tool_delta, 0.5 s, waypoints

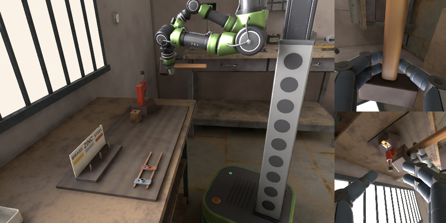R 4 185 1278, -39 77 -50, 72 -8 -69, 40, tips 0 -29 146, 12 28 147, -12 28 147. L 16 276 1164, 16 47 87, -10 88 -46, 20, tips 0 19 145, 12 -17 145, -12 -17 146. Base. Camera 1300, -2 42 91, 100 6 0

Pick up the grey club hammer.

R500500500500500500501t500500500i500500500m500499500 L466460495524461486485t500468483i500522490m500523490 B500500500
